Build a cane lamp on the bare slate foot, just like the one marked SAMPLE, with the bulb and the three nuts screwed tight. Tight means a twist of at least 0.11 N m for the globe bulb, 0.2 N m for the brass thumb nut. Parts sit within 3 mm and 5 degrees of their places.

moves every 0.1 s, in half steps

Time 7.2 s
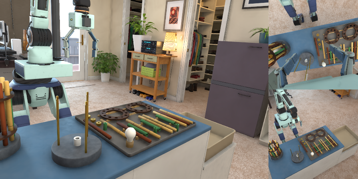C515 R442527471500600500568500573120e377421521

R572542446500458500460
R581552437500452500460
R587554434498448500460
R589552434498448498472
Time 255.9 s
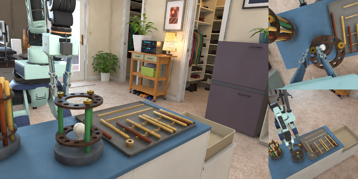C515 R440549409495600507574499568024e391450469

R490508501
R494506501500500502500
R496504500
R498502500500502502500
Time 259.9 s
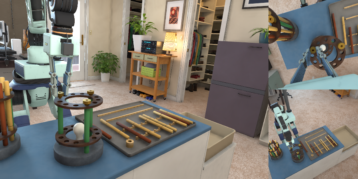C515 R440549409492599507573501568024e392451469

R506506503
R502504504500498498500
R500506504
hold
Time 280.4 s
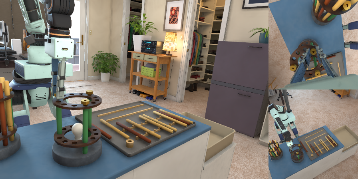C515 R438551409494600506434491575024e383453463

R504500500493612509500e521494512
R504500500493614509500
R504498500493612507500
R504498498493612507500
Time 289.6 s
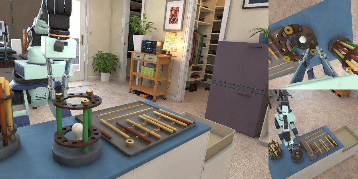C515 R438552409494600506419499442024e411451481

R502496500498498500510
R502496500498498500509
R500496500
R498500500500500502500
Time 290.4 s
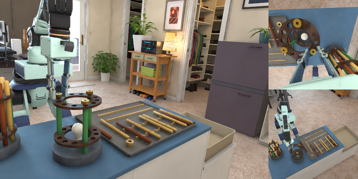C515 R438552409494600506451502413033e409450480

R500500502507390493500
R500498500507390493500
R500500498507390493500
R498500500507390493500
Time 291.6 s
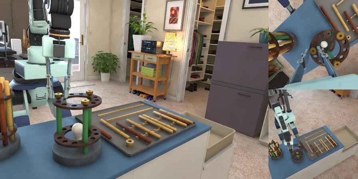C515 R438551409494600507590502544033e394450471

R500500500507390493500
R500502500507390493500e473508484
R498502500507390493500
R498500500507390493500
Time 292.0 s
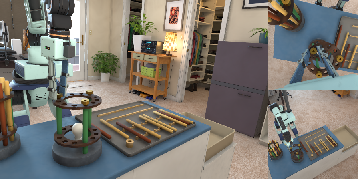C515 R438551409493600507527495596033e389451467

R500500500507388493500
R500500500507390493500
R500500500507390493500
R500502500507390493500
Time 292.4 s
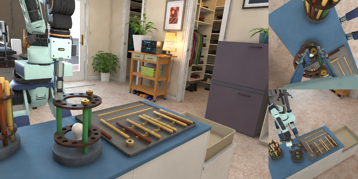C515 R438551409493600506446491584033e385453464

R500502500507390493500e474512482
R500500500507390493500
R500500500507396493467
R500500500504430496500
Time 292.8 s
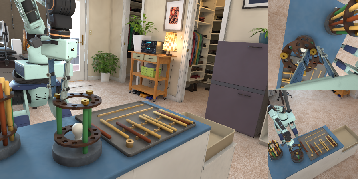C515 R438551409493600506402492520027e380456461

hold
R500500500500496500500
R500500500500506500500
R500500500498542502500
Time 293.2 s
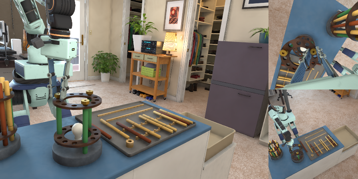C515 R438551409494600506402493521024e379456461

R500500500495586506500
R500500500493608509500
R500500500493608509500
R502500500493610509500e521494512
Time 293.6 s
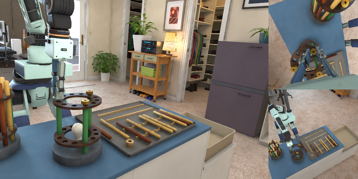C515 R438551409494600506447492584024e383453464

R502500500493610509500
R502500500493610507500
R502500500493612507500
R504500498493610507500
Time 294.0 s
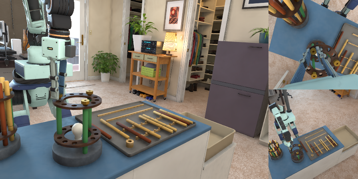C515 R438552409493600507528495596024e388451467

R504498498493608507500
R504498498491610507500
R502498498491612507500
R502498496491612507500
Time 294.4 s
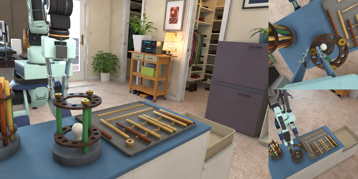C515 R438552409495600508590501543024e393450470

R502498496491610509500
R502498496491610509500
R502498496491610509500
R502498496491610509500e519498514
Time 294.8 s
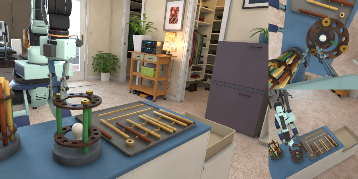C515 R438552409495600508596507471024e398449473

R502496496493612509500
R500496496493610509500
R500496496493608509500
R500496498493612509500
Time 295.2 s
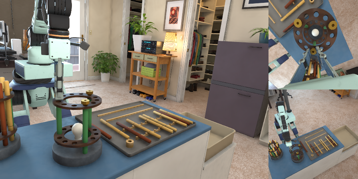C515 R438552409495600507532508406024e402449476

R500496498493610509500
R500496498493610509500
R500496498493610509500
R500496498493612509500
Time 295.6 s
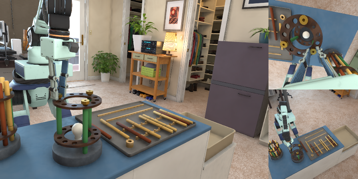C515 R438552409495600506459504409024e408450479

R500496500493604507500
R500496500494568504500
R502496500496526504500
hold
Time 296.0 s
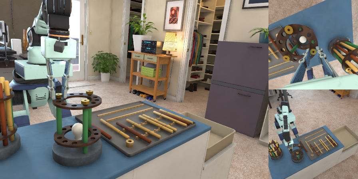C515 R438552409494600506419499441024e411451481

R500500500500500500500
R500500500500498498500
hold
hold
hold
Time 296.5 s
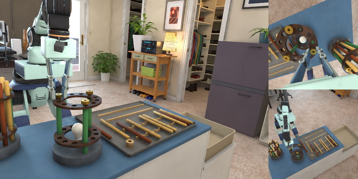C515 R438552409495600506420499440024e411451481

R500500500500504500500
R500500500500510500500
hold
hold
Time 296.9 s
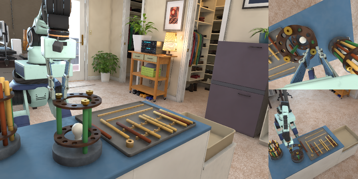C515 R438552409495600506417499444024e412451481

R500500500500508500500
R500500500500514500500
hold
hold
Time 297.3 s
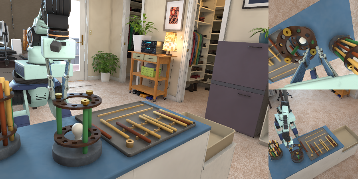C515 R438552409495600507415499448024e412451481

R500500500500502500511
hold
hold
hold
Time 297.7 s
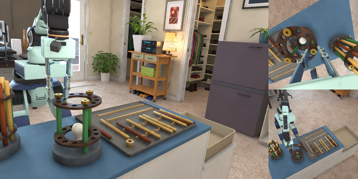C515 R438552409495600507414499449035e412451481

hold
hold
R500478502
R502452504500500500484
R509424511502492498500
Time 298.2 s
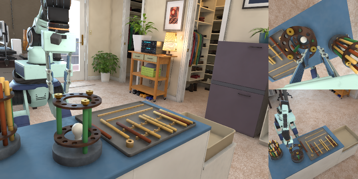C515 R438545409496600507414500448031e411449483

R520412522503480494500
R538442543505462488500
R553490560507448483500
R564520565506442481500
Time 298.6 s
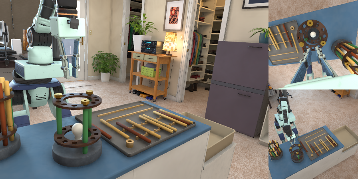C515 R448536420503599510435510424019e407443488

R564530567504442480500
R562532567500444478500
R562532565496444474500
R562532567492442475500
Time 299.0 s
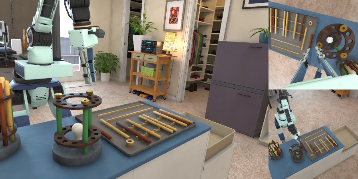C515 R461543434515598513476516404019e405439492

R562530565490444477500
R564532567486444477500
R564532565482446475500
R562532567480446478500
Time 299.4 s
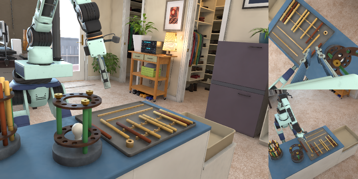C515 R475550449527596510520505402019e404437495

R562530565476448480500
R564530565472448480500
R562532565470448482500
R560532563469450485500
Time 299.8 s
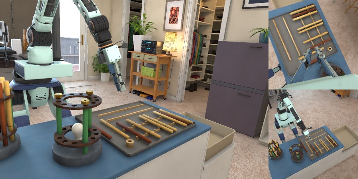C515 R489557464538593503556480419019e405436498

R562532565467450487500
R562530567463450491500
R562530565461452493500
R562530565461454495500
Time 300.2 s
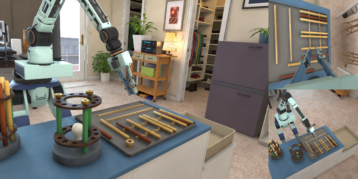C515 R502564478544589493578458454019e412438503

R562532565460454497500
R562532565460456501500
R562532567458456506500
R562530565456456508500
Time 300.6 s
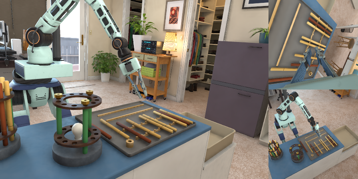C515 R514571491547587484587452493019e426444521

R562528565457458510500
R562528567457458514500
R562530567457460518500
R562530567458460522500
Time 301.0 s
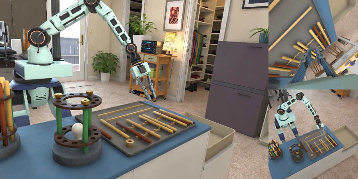C515 R529578507545584469586469540019e437457547

R560532565460460523500
R558540563462462525500e531582556
R551546554468466523500e531582533
R533550535481478516500
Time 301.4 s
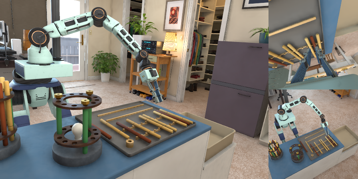C515 R540586519539583460576496565019e444474560

R513546515493490507500
R502526500
R500510500
hold
hold
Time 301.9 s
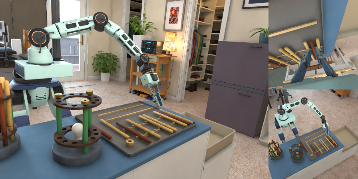C515 R542593521539582459573500569019e446481561

hold
R500512498500502500503
R500524500500502500503
R500530500500500500503
